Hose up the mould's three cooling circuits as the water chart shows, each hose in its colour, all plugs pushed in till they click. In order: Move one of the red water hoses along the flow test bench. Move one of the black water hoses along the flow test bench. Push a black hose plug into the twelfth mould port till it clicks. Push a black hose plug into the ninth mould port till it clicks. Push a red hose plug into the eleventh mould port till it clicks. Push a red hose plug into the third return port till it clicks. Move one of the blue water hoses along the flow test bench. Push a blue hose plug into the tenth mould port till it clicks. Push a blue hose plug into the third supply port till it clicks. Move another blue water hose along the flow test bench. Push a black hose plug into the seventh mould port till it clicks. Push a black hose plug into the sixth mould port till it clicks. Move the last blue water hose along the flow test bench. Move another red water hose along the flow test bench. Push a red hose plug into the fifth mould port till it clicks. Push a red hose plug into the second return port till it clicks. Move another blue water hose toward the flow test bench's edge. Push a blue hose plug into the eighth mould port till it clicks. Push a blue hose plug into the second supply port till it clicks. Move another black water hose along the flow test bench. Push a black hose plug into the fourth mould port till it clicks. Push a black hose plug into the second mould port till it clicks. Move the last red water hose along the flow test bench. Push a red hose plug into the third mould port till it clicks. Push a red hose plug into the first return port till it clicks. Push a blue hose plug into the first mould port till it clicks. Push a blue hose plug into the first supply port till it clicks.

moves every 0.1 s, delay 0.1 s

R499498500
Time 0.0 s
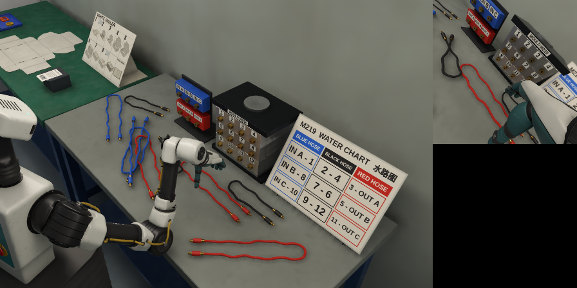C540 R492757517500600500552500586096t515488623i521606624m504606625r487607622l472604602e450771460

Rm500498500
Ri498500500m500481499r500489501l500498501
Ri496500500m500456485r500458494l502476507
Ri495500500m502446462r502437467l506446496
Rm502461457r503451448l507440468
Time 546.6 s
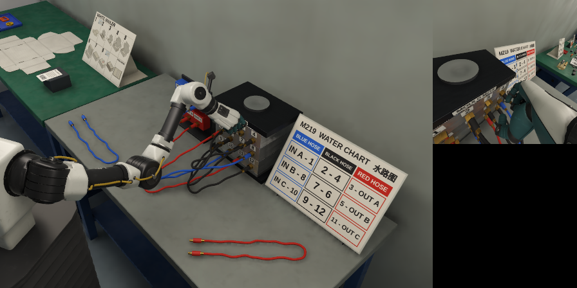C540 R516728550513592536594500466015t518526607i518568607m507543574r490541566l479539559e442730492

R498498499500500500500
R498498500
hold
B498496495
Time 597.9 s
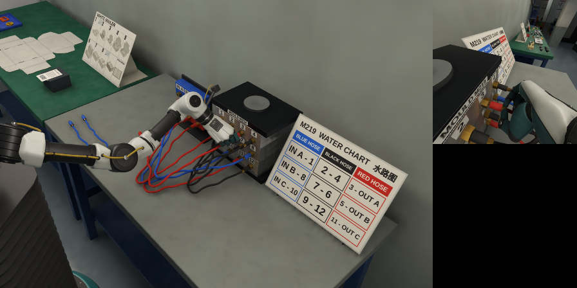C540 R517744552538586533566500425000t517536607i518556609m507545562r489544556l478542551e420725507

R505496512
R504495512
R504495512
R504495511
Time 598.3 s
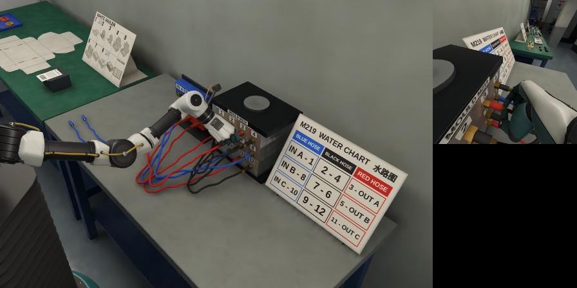C540 R518744553538587532566500424000t517537607i518556609m507545562r489544556l478542551e419724511

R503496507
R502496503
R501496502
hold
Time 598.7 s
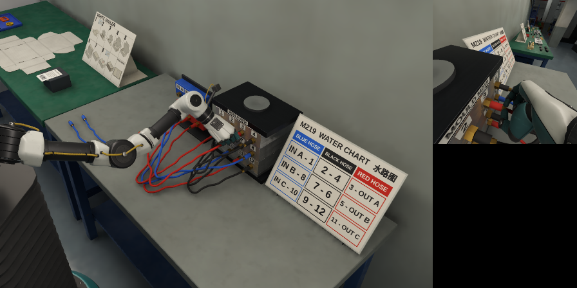C540 R518744553538586533566499425000t517537607i518556609m507545562r489544556l478542551e420725508

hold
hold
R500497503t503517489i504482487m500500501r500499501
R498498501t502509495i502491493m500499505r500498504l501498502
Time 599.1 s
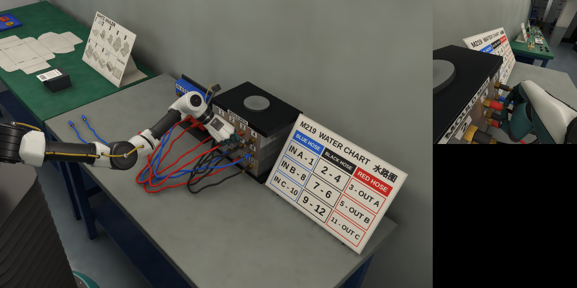C540 R518744553538586533566500425000t517537607i518556609m507545562r489544556l478542551e420725508

R498498500t501498499i500503497m500498510r501498507l501498506
R497495499t500493500i499508499m500499507l501498508
R493483497t500492500i499509499m499500505
R487473496r500500502
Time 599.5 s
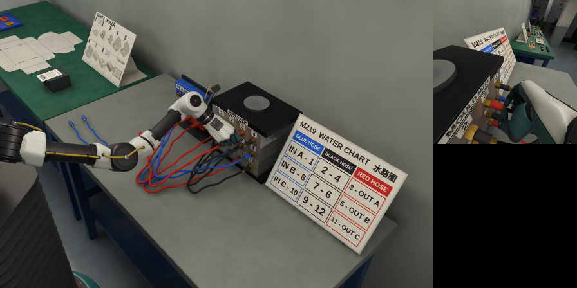C540 R517743553538586534567500425005t517532606i518561608m507544571r490541562l479539558e421725505

R474473502500497501500t500498500i500502500m500500502r499500502l500500501
R463480511500494501500m500500502
R456489520499491501500i500499500r500500502
R453495525499489501500i500499500r500499501
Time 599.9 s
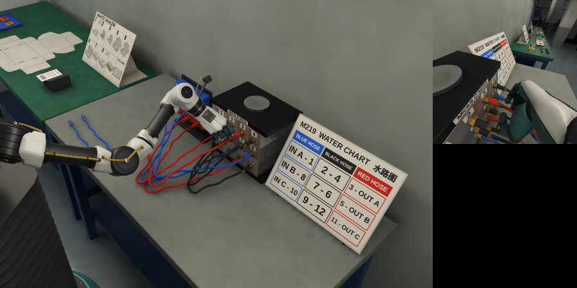C540 R506734556536586536571500429011t517529606i518565608m506544574r490541565l479539560e421728501

R452499527499487502500r500499501
R453499527499485502500
R452499527498484502500
R453498526498484501500
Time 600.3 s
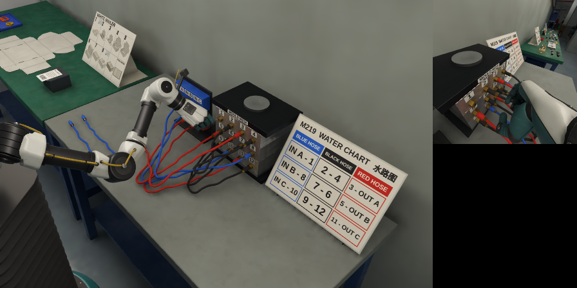C540 R486734567527587541583500444010t517529606i518565608m506544574r490540566l479539560e416735503

R453498527498484501500
R454499526498484501500
R455499526498484501500
R457500525498483501500
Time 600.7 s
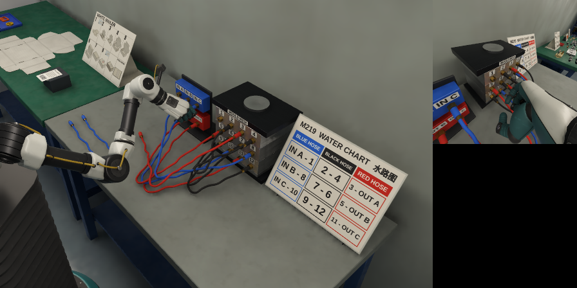C540 R467734579517589543594499465010t517529606i518565608m506544574r490540566l479539560e408741510

R456501525499482501500
R455503525499483501500
R455505525498483501500
R456508526498483500500
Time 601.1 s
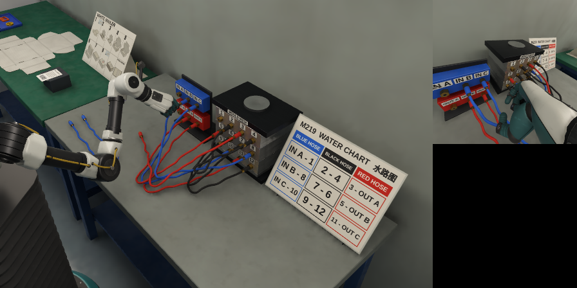C540 R448735590505590543599500489010t517529606i518565608m506544574r490540566l479539560e396747518

R457514524498483500500
R458521524498483500500
R464530520498484500500
R472539516498484500500
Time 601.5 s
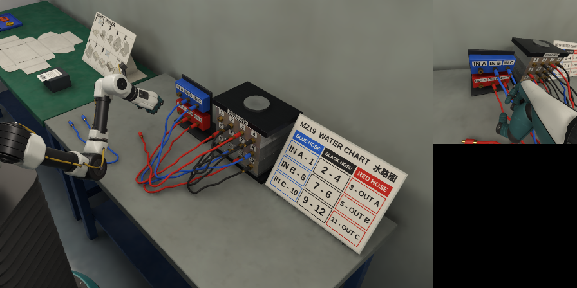C540 R431743600495592540599500513010t517529606i518565608m506544574r490540566l479539560e383753521

R481546511499485500500
R488548507499487500500
R492545503499490500500
R494538502500493499500
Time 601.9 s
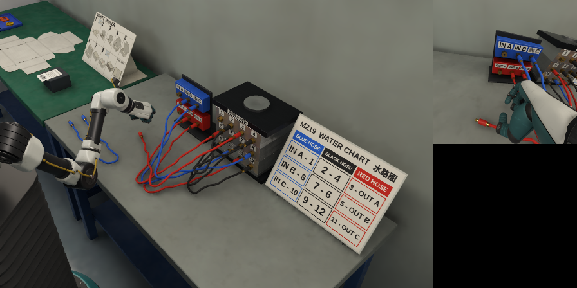C540 R423763605487593535594501533010t517529606i518565608m506544574r490540566l479539560e378759514

R495529501500496499500
R496520501
R498512500
R499506499
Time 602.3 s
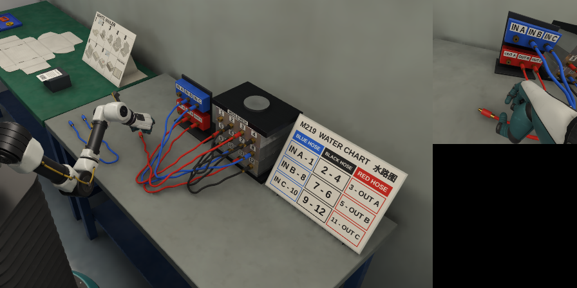C540 R422775606486593534592500538010t517529606i518565608m506544574r490540566l479539560e376761511

R499501499501500500500
hold
hold
R495510505500501500500
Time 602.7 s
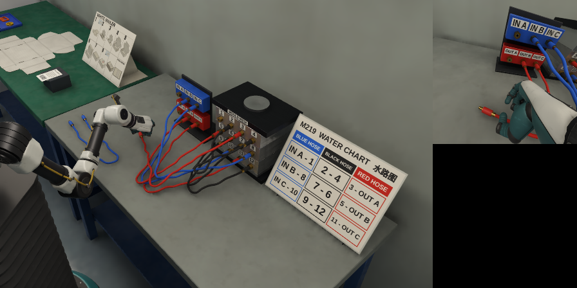C540 R422776605486593535592500538010t517529606i518565608m506544574r490540566l479539560e376762510

R492522511500502500500
R491528512500503500500
R493525509500504500500
R496519504
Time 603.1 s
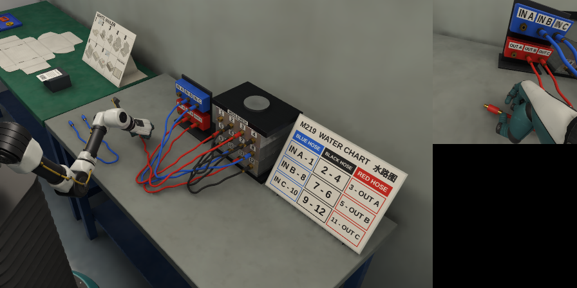C540 R419786610487593535594500535010t517529606i518565608m506544574r490540566l479539560e370762513

R498512501
R499505499
R499501499
hold
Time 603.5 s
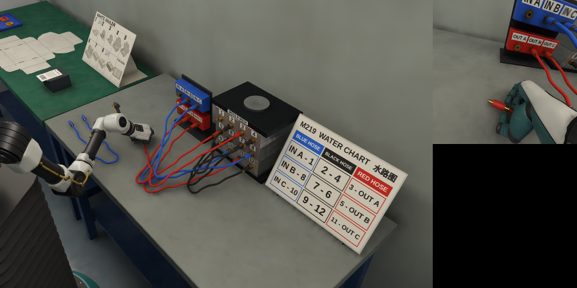C540 R419791610487593535594501534010t517529606i518565608m506544574r490540566l479539560e370762512

hold
Rt500505500i500495500
hold
Ri501495500
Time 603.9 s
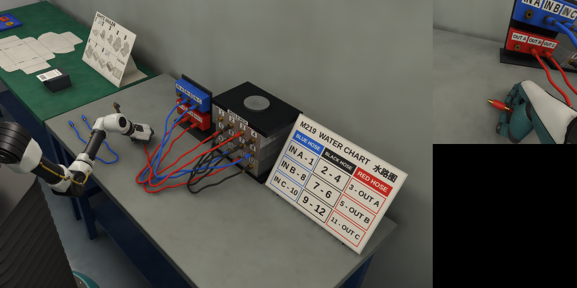C540 R419791610487593535594500534007t518531606i518562608m506544574r490540566l479539560e370762512

Ri501495500
Rt500500499i500497499
Rt501508496i502490495m500500498r500500498l500500498
Rt502516491i503484490m500500497r500500497
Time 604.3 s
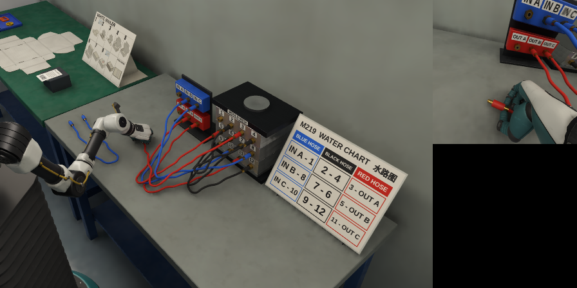C540 R419791610487593535594500533003t518533606i518558608m506544574r490540566l479539559e370762512

Rt501513494i502488494m500500497r500500497l501500497
Rt501511495i501490495m500500497r500500497
Rt500507497i500493497m500500497r500500497l501501497
Rm500500497r500500497
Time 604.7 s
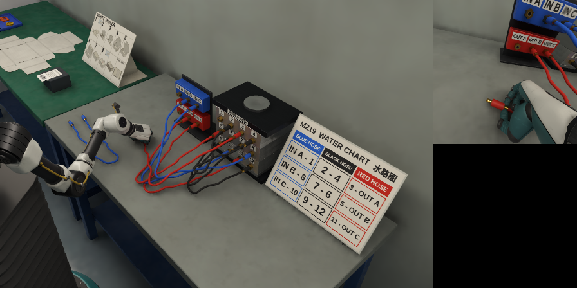C540 R419791610487593535594501534000t518536605i519556607m506544570r490540562l479539556e370762512

Rt501508497m500500497r500501497l500500498
Rm500500497r500501497l500500498
hold
R499493498i502492496m500500497r500501498l500501498
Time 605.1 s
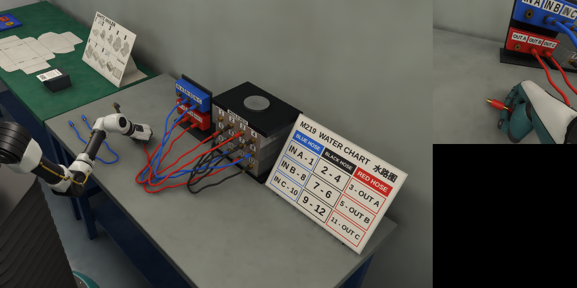C540 R419791610487593535594501534000t518535606i519556607m506544566r490541558l479540553e370762512

R500483496
R501472490501502500500
R503465481501506500500m500501499r500501499l500501499
R505463470501511500500
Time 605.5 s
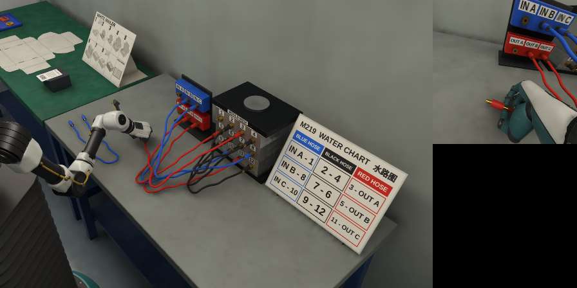C540 R419783608488592536595500531000t518535606i520556608m506544563r490542557l478541552e371763511

R506465462501514500500t501510495i501490495r499501499
R509467458502516500500t501512493i501488493
R513468458502518500500t501514492i501487492
R518469461502518500500t502516491i501485491
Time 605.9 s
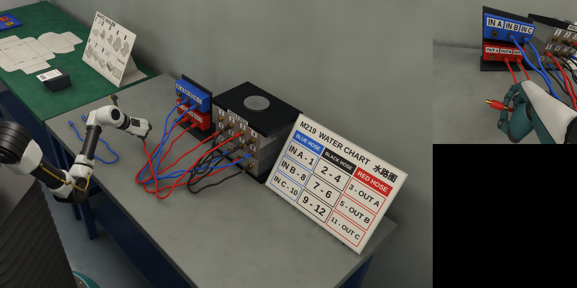C540 R423769592496591540599500511000t518535606i521556608m506545563r490543556l478542551e375764503

R524469465501518500500t503517490i502484490
R529470469501517500500t503518489i503483489
R533468472502517500500
R535469475501515500500t502517491i503485491r500501500
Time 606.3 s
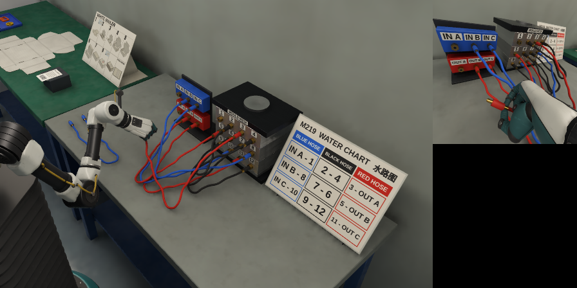C540 R434757578506590543599500486000t517536606i519555607m506545563r489543556l478542551e390760498

R536470477501513500500t503517490i504484490
R535472481501509500500t502514493i503487493m500501499
R531475484500506500500t502509496i502491496r500501499l500500499
R522481489i502492496r500500499
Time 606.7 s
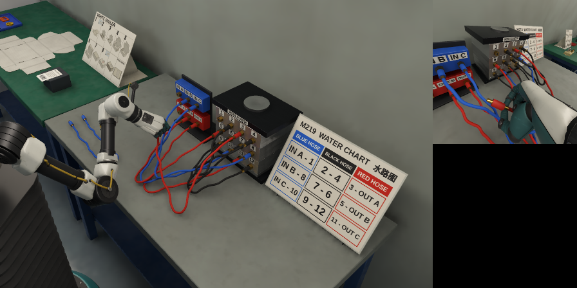C540 R450746569513589543595501470000t517536606i519556608m506545562r490543556l478542551e409748490

R509490495i502491495
R501496499500500499500t501509495l501500500
hold
hold
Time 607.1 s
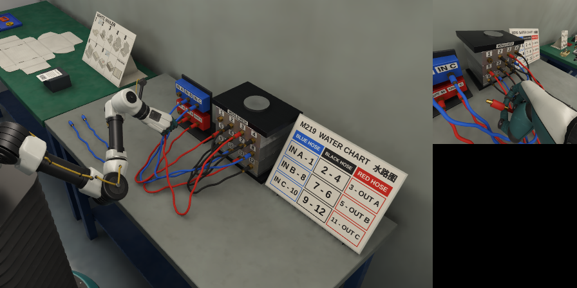C540 R454743567514590542595500468000t517535606i520556608m506546562r490543555l478542550e412744488

hold
B503503501
B509511503
B516520506
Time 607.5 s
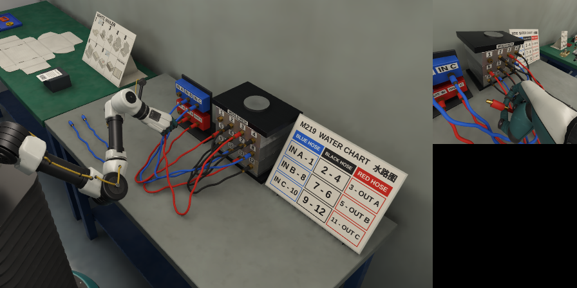C540 R454743568514589543595500469000t517535606i520556608m506546562r490543555l478542550e411744491

B522529509
B529537511
B535543513
B538548514
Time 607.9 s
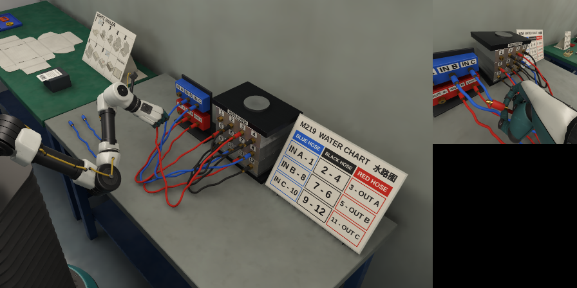C540 R440742585513589543596500471000t517535606i520556608m506546562r490543555l478542550e398745509

B540551515
B541553516
B541553516
B540551516
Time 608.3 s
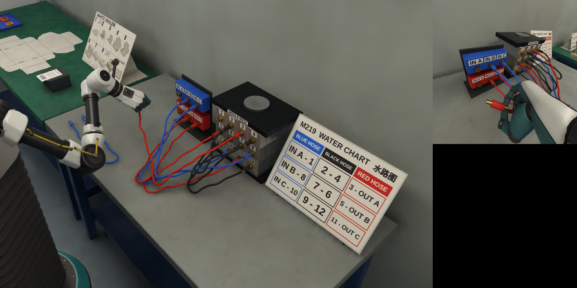C540 R418743612511590543597500476000t517535606i520556608m506546562r490543555l478542550e379745534

B537546514
B534542513
B528536511
B522528509
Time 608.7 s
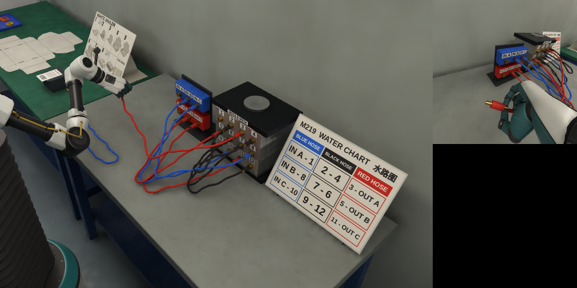C540 R396743636509590543598500480000t516535606i520556608m506546562r490543555l478542550e363744554

Rt502510495m500499501r500500501l500500501 B515519506
Rt503512494i501489493 B508509503
Rt503514493i501487492
Rt503516491i502485491
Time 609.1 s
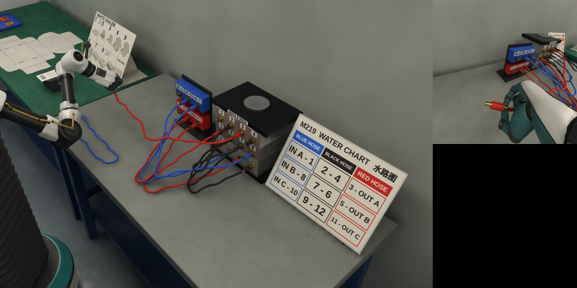C540 R388743644509590544598500481000t516536606i519556608m506545563r490543556l478542551e358743559

Rt504517490i503484489
Rt504519489i503482488
hold
hold
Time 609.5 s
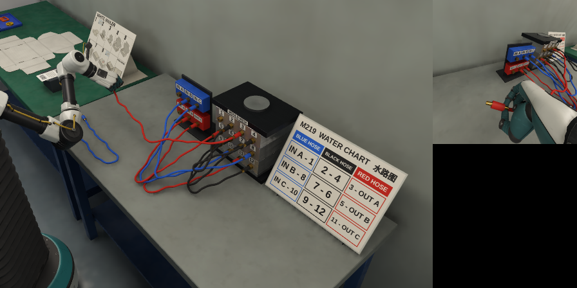C540 R389743643508590544598500481000t515536606i519555608m506545563r490543556l478542551e357744560

hold
hold
hold
hold
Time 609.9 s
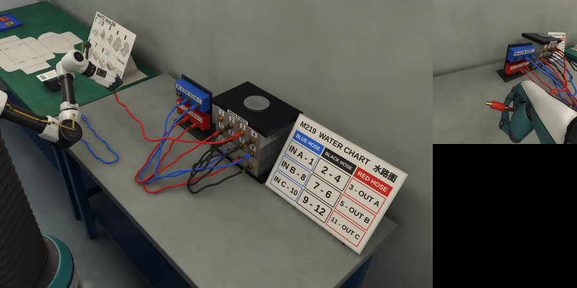C540 R389743644508590544598500481000t515536606i519555608m506545563r490543556l478542551e357744560

hold
R511503499500502500500
R525509497501504500500
R537515494501507500500t504517490i503484490
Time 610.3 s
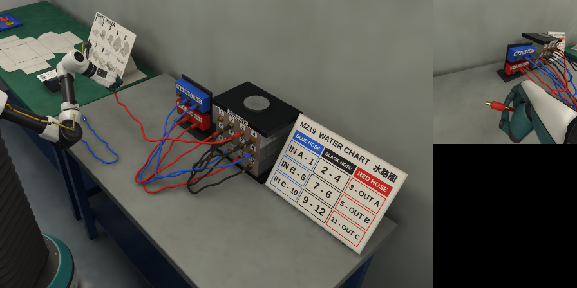C540 R392744643509589544598500479000t515536606i519555608m506545563r490543556l478542551e361741557

R543517493501510500500i504483489
R545519491501513499500t505519488i504483488
R545520490502515499500
R544521488502516499500
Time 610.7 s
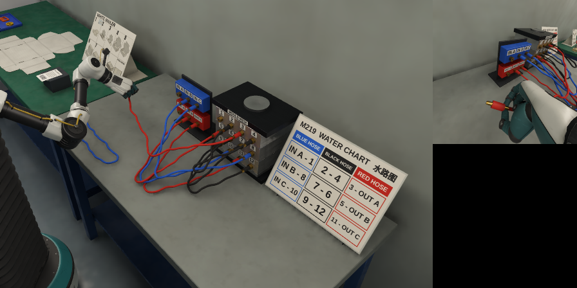C540 R411752640516589543594500465000t516536606i519555608m506545563r490543556l478542551e365737553

R543520485502516498500
R541522480501517498500
R538523476502518498500
R534524473502518498500
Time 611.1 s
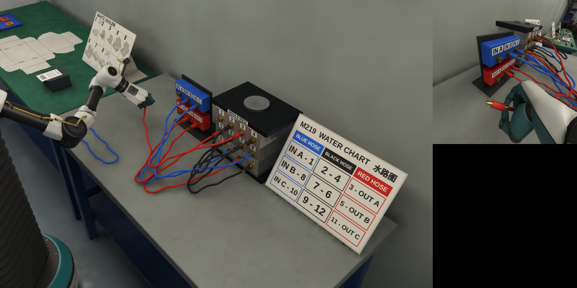C540 R430762633527587540583500444000t516536606i519555608m506545563r490543556l478542551e365737554

R531524472501517498500
R526522479501514499500
R523518488501511499500
R516511497
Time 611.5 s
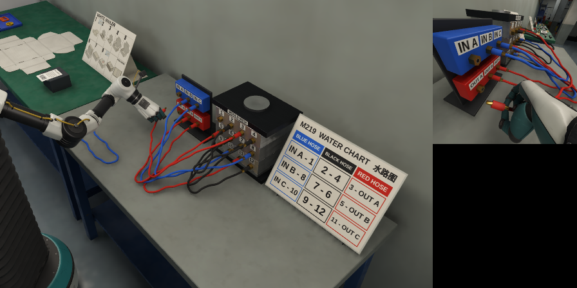C540 R443772623537586535569501427000t516536606i519555608m506545563r490543556l478542551e363738558

R509507502500502499500
R504502503
R501501501t504514492i503486492m500501499r500500499
R500499500t503510495i502490495l500500499
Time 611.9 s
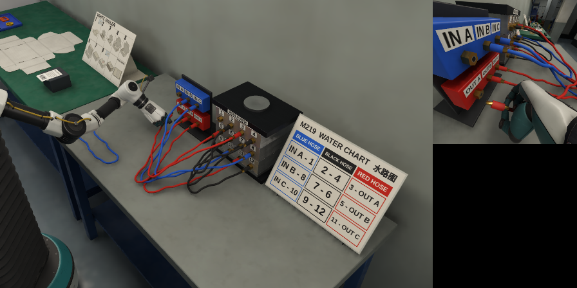C540 R448776624539586534566500425000t516536606i519555608m506545563r490543556l478542551e361739563

Rt503509496i502491496
Rt503510495i502490495
Rt503509495i501491495l501500500
hold
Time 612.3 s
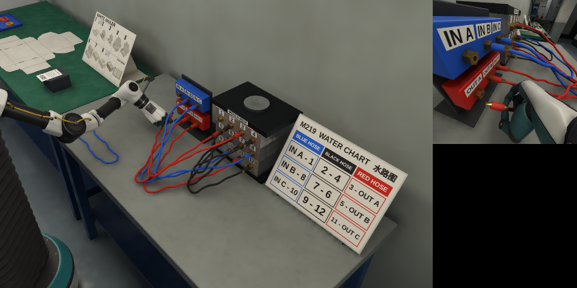C540 R448776624539586534566500425000t516536606i520556608m506546562r490543555l477542550e361739563

hold
hold
R503499498500504500500
R506500497500507500500
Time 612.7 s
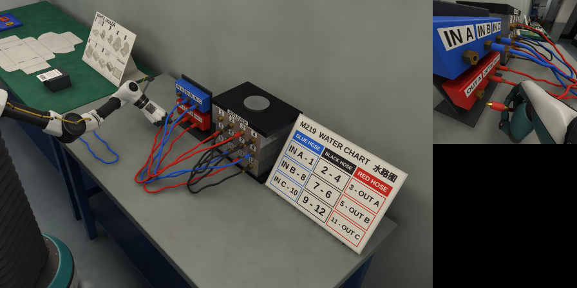C540 R448776624539586534566500425000t515535606i519555608m506546562r490543555l478542550e361739564

R507500498500508500500t503511495i502490495m500499501l500500501
R505500500500508500500t503510495i502491495
R504498501501507500500t503511495
R503497502501505500500
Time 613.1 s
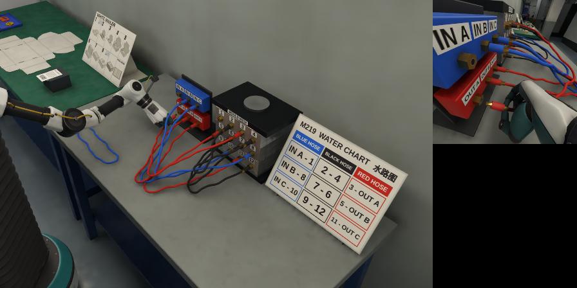C540 R452777623542586529557500418000t515535606i519555608m506545563r490543555l478542551e359736573

R501497501500502499500t503510495
Rt503511495i501490494
Rt503510495i501491495
hold
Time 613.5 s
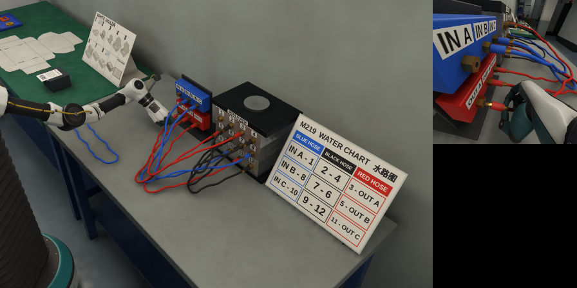C540 R453777624543586528554500416000t515535606i519555608m506545563r490543555l478542551e358735576

Rt503512494i502489494
Rt503513493i502488493
Rt503510495i501491495
hold
